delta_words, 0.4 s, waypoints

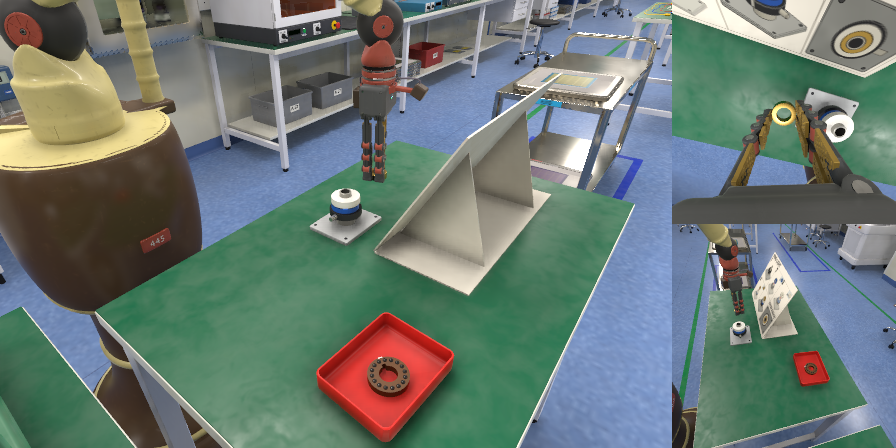R 75 392 812, 1 100 0, -36 0 -93, 38. Camera 486, -2 55 84, 100 3 0

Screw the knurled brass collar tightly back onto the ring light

R left 59 up 32 near 62 tipaway 0 close 10
